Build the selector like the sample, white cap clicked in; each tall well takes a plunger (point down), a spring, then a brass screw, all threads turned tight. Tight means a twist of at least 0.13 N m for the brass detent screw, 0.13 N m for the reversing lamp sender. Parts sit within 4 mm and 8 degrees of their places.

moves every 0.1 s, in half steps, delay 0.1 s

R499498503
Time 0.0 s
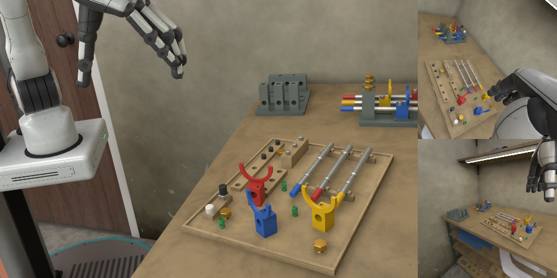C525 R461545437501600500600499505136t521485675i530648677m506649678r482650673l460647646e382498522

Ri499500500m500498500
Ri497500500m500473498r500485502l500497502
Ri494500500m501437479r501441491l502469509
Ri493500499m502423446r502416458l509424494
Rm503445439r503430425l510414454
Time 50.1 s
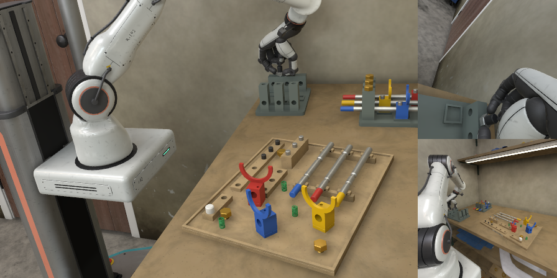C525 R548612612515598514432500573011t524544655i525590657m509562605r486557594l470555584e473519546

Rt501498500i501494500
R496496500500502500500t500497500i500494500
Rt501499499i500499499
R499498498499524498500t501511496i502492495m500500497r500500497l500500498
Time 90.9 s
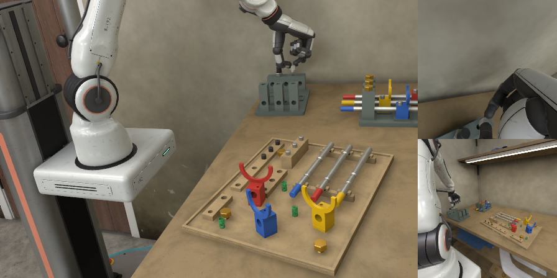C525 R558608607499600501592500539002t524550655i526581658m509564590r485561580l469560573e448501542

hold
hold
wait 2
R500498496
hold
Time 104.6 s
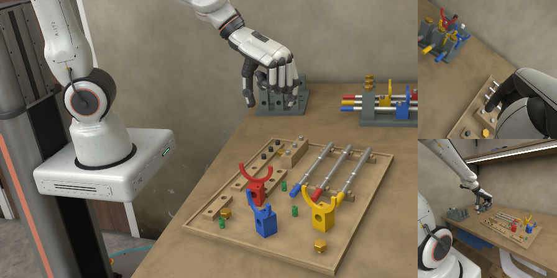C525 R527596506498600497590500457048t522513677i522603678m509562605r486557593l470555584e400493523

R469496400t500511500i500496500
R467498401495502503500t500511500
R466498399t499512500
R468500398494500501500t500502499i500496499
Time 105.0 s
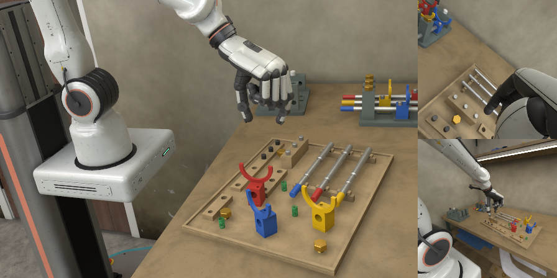C525 R521596484497600495590500457033t522526677i522600678m509561605r486557593l470555584e399493527

R469500400494500501500t500507499i500490498m500500498r500501498l500501498
R467500401493500503500t500504500i499500500m500500501r500501500l500500501
R471500408t500506500i500498500m500501500l501500500
R474502415495502503500t501512498i501491498m500501497r500501497l500500497
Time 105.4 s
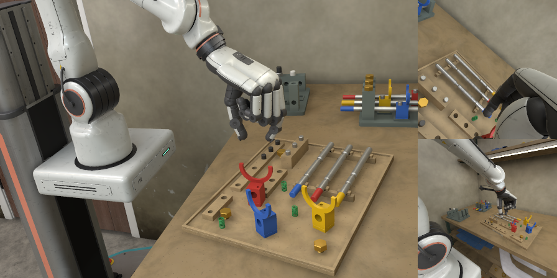C525 R514596462497600492591500457023t521534676i522596678m509561605r486557593l470556584e404493528

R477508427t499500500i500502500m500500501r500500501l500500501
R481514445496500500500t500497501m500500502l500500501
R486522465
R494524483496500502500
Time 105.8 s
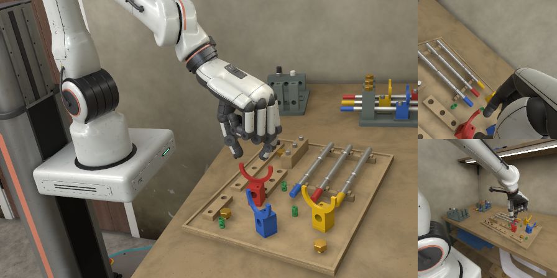C525 R509598447496599490590499457023t521535677i522597678m509562605r486557594l470555584e410492526

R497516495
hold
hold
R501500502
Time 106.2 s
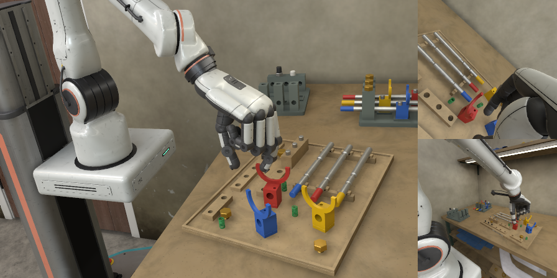C525 R509601445495599489590499457024t522534677i522598678m509562606r486557594l470556584e411492525

hold
R502500499
R513494494505502497500
R528492489509504496500
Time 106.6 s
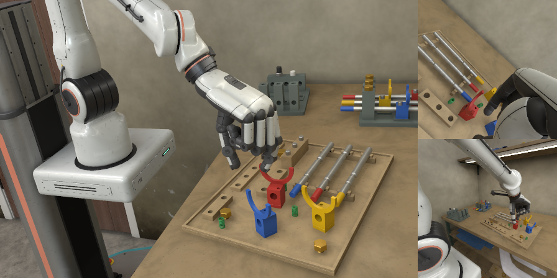C525 R510601445496599489590499457024t522534677i522598678m509562606r486557594l470556584e412492524

R539494484513504494500
R541496483512504492500
R531502486508504494500
R516510492505502496500
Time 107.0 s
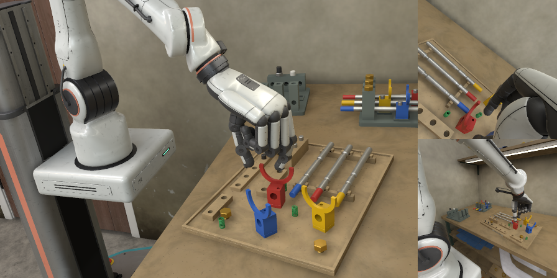C525 R518600442499600498589500454024t522534677i522598678m509562606r486557594l470556584e419492517

R505508497
R500502500501500497500
hold
hold
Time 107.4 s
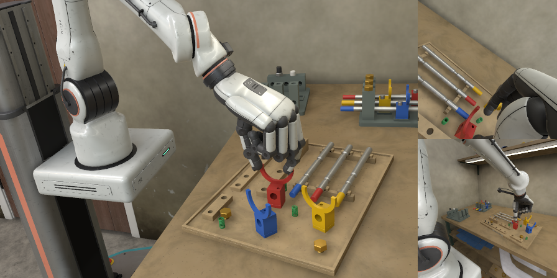C525 R520601442501600500589499454024t522534677i522598678m509562606r486557594l470556584e420493516

hold
hold
R499500503
hold
hold
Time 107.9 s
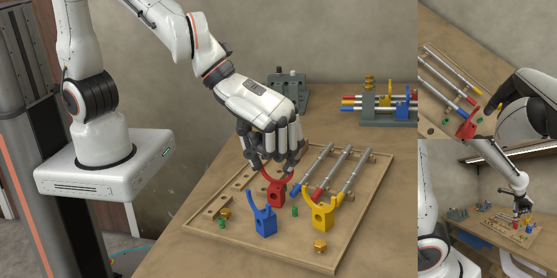C525 R520602442501600500589499454024t522534677i522598678m509562606r486557594l470556584e419493516

hold
R500512500
R500526500
R498534501
R498534501
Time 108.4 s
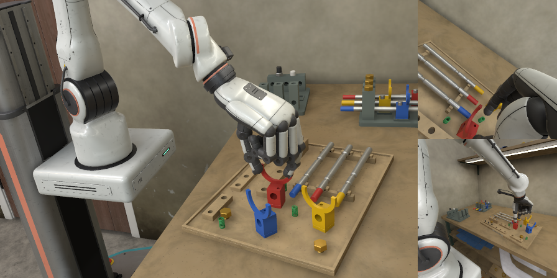C525 R520606442501600500589499454024t522534677i522598678m509562606r486557594l470556584e421493515

R498534501
R498532501
R498526501
R500520500
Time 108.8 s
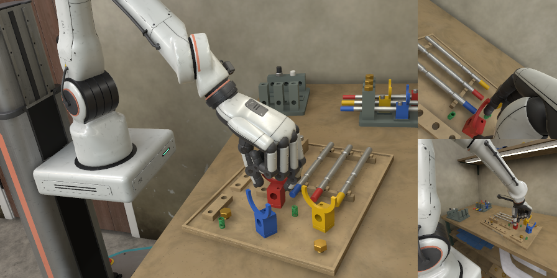C525 R520613442501600500589499454024t522534677i522598678m509562606r486557594l470556584e424493512

R500510500
hold
hold
Rt499505500i499499501
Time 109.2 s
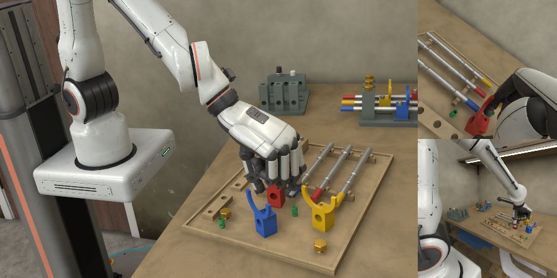C525 R520615442501600500589499454024t522534677i522598678m509562606r486557594l470556584e425494511

Rt499507500i499497501
Rt500507500i500495500
Rt500506500i500492500
Rt500505500i500493500
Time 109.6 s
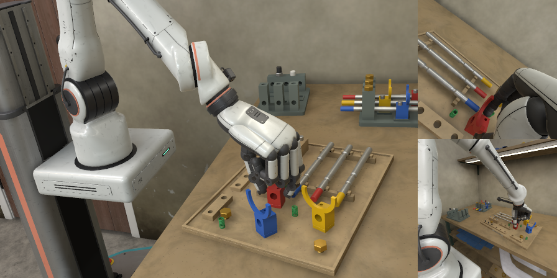C525 R520615442501600500589499454014t521542677i522593679m509562605r486557594l470556584e425494511

Rt500505500i500494500
Rt500500499i500495499
Rt501507498i501491498m500500499r500500499l500500499
Rt501514496i502484495m500499495r500500496l500500496
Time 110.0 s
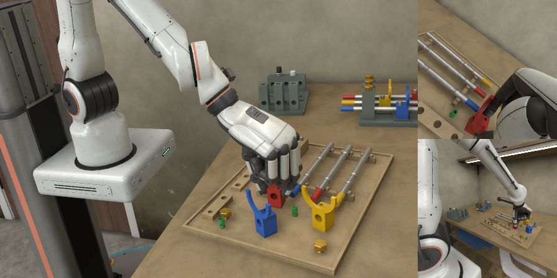C525 R520615442501600500589499454011t521543677i522589679m509562605r486557594l470556584e425494511

Rt502521494i503481494l501501496
Rm500500495r500500496l501501496
Rt502521494i503482494m500500495r500500496l501501496
Rt502520494i503481494r500500496
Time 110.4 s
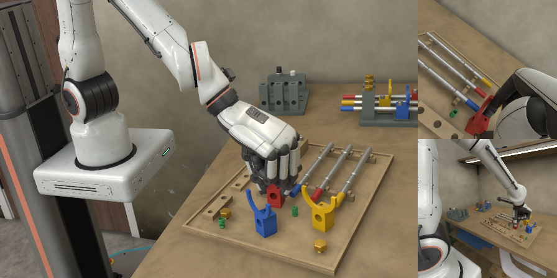C525 R520615442501600500589499454009t521544677i522588678m509562599r486557588l470557579e425494511

Rm500500496r500501496l500501497
Rm500500496r499501496l500501497
hold
Rm500500496r499501496l500501497
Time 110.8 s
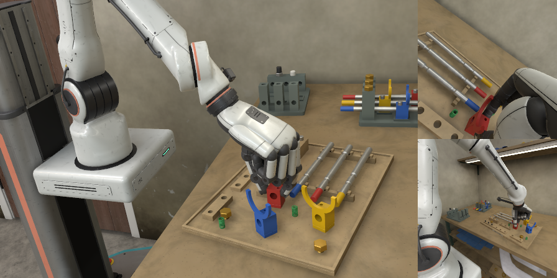C525 R520615442501600500589499454009t521544676i522588678m509562594r486558583l470558575e425494511

hold
Rm500501497r500502497l500501498
hold
Rm500502498r500502499
R498496501
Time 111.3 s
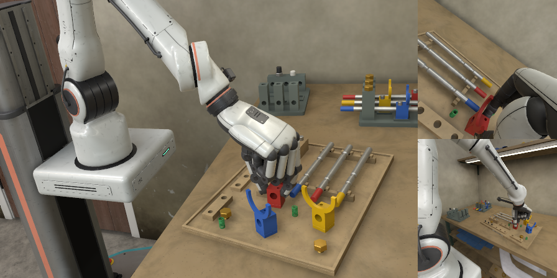C525 R520615442501600500589499454010t521544676i522588678m509563590r486560580l469559573e425494511

R498484501
R498472501
R501462502
R501458506
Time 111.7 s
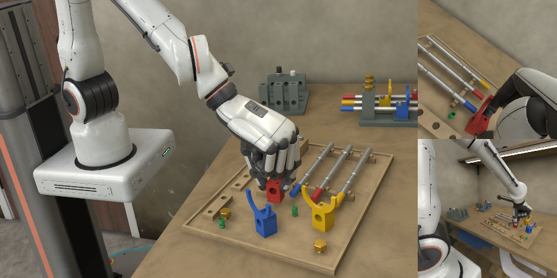C525 R520610442501600500589499454010t521544676i522588678m509564589r486561580l469559573e423493514

R502450519
R503446536
R506446557501498502500
R508450574
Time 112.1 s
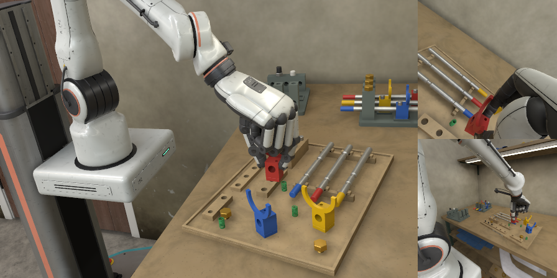C525 R521599450501600500589499454010t521545676i522588678m509564589r486561580l469559573e416492520

R508458589500496500500
R510468597500496500500
R512476602501496502500
R512482602503496501500
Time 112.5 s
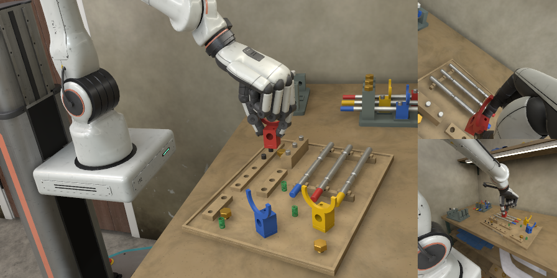C525 R523592471501600499590499456010t521545676i522588678m509564589r486561580l469559573e404493527

R513488604
R513490604502496499500
R511494605503494501500
R512496607
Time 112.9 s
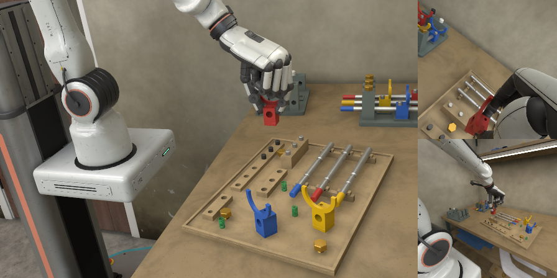C525 R526589494501600498591498458010t521545676i522588678m509564589r486561580l469559573e397494526

R514498606504496500500
R514500606
R512502607503494501500
R512502607
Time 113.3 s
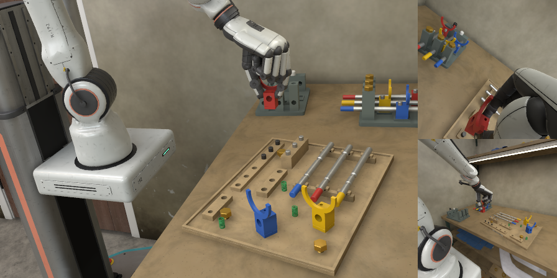C525 R528589517501600499592499460010t521545676i522588678m509564589r486561580l469559573e397494521

R512500607503496501500
R512500607504496500500
R511502605504494500500
R514502606
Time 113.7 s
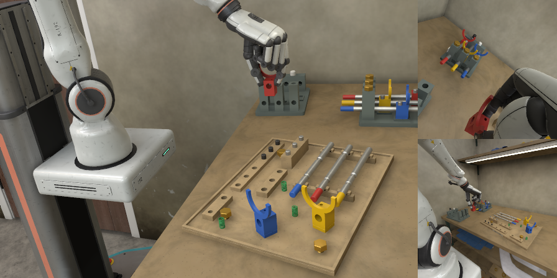C525 R531589541501600499593498463010t521545676i522588678m509564589r486561580l469559573e404493519

R513502604503496501500
R512500607503496501500
R511502605503494501500
R510504603
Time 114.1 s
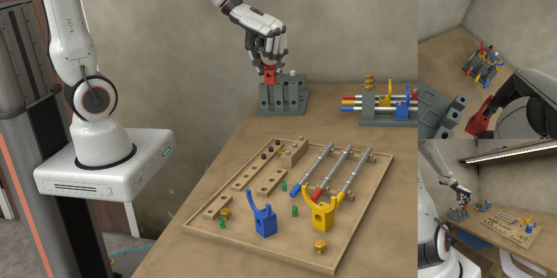C525 R534590564501600499594499465010t521545676i522588678m509564589r486561580l469559573e415492523

R511510605502496499500
R512516602502496499500
R510526599504496500500
R511536590504496500500
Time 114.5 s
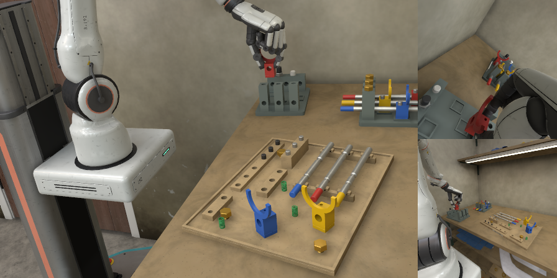C525 R536593587501600499595499467010t521545676i522588678m509564589r486561580l469559573e427494533

R508546574502496499500
R506554557502496499500
R503556534
R501554517
